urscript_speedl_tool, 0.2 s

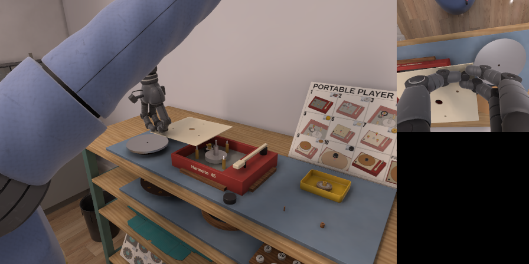R -154 370 910, 8 100 2, -63 4 78, 0, tips 0 -13 158, 15 14 159, -15 3 159. Base. Camera 506, -1 39 92, 100 3 0

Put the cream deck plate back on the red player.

speedl(in_tool([-0.089, -0.190, 0.020, 0.00, 0.00, 0.00]), a=5)
rq_move(255)
set_thumb([0.000, 0.000, 0.000])
set_index([0.000, 0.000, 0.000])
set_middle([0.000, 0.000, 0.000])
set_base([0.000, 0.000, 0.00])
